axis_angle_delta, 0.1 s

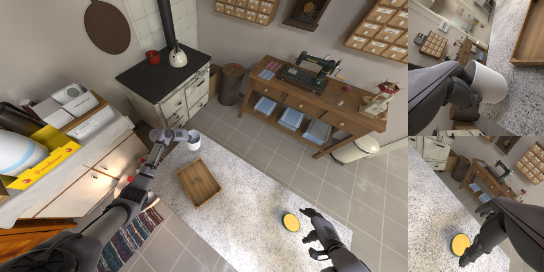R 329 -410 192, 0 0 -100, 100 0 0, 96, tips 15 -12 123, 26 105 124, 5 106 125, -16 106 122, -40 102 103. L 594 276 115, 40 4 -92, -38 92 -12, 0, tips 14 -38 124, 21 -51 126, 5 -55 126, -12 -43 55, -28 -40 51. Base. Head 19 60. Camera 223 22 908, 47 16 -87, 32 -95 0

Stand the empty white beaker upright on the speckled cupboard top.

right position: 0.0 0.0 0.0
left position: 0.0 0.0 -0.3; rotation: -0.96 -0.02 0.27 0.1; gripper: 0.0; thumb: 0.5 -2.8 -1.3; index: -0.2 1.7 -0.8; middle: 0.0 0.9 -0.5; ring: 0.0 0.1 0.1; little: 0.0 0.0 0.0
base: 0.0 0.0 0.0
head: -0.2 0.1
